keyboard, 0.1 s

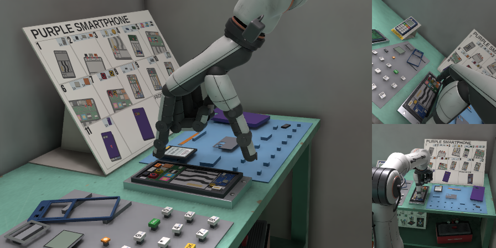R 13 271 708, 5 100 -1, -94 5 33, 98, tips 21 -15 175, 21 147 177, 8 62 105, -14 57 93, -30 55 85. Base. Camera 1098, -2 30 95, 100 5 0

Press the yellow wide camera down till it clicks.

> x4 thumb 0 2 1 index 0 -2 1
